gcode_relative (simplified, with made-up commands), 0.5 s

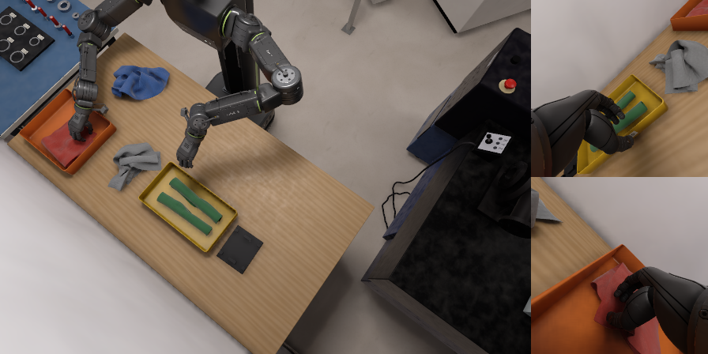R 677 -193 842, 21 0 -98, 98 -1 21, 26, tips 12 20 104, 18 58 105, 3 59 105, -11 59 102, -23 61 92. L 542 266 970, 0 0 -100, -100 9 0, 29, tips 13 -19 104, 18 -60 105, 3 -60 105, -11 -60 102, -23 -62 92. Base. Camera 734 724 2095, -24 -16 -96, -55 84 0

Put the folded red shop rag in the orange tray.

T1 G91 G1 X2.8 Y12.5 Z-0.2 A0.0 B0.0 C0.0 S28.2
T1 M100 (thumb) 1.1 -0.6 -0.3
T2 G91 G1 X0.0 Y0.0 Z0.0 A0.0 B0.0 C0.0 S29.0
